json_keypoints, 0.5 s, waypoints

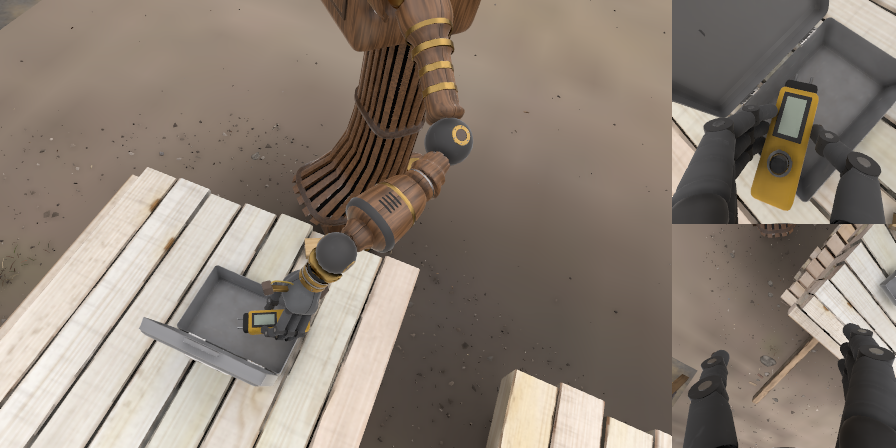R 667 23 1344, 0 0 -100, 0 100 0, 126, tips 0 -75 145, 23 74 147, 0 74 147, -23 74 147. L 555 709 907, 56 6 -83, -11 -98 -14, 44, tips 0 38 145, 23 -16 145, 0 -24 147, -23 -26 147. Camera 653 1059 1853, -28 -47 -84, -92 39 9
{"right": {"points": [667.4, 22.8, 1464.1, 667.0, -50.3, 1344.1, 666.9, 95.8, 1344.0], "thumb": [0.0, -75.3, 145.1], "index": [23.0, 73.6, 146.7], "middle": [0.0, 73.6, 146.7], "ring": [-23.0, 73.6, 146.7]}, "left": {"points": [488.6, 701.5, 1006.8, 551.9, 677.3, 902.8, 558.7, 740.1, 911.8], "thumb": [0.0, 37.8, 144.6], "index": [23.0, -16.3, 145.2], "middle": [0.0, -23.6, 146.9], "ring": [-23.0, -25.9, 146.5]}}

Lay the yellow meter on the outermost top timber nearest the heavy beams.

{"right": {"points": [667.1, 20.8, 1465.2, 667.0, -52.3, 1345.3, 667.1, 93.8, 1345.2]}, "left": {"points": [445.9, 721.0, 1003.6, 512.6, 727.2, 901.1, 500.5, 773.8, 907.6], "thumb": [0.0, 15.0, 139.5], "index": [23.0, -11.3, 143.2], "middle": [0.0, -5.7, 140.9], "ring": [-23.0, -13.0, 142.7]}}
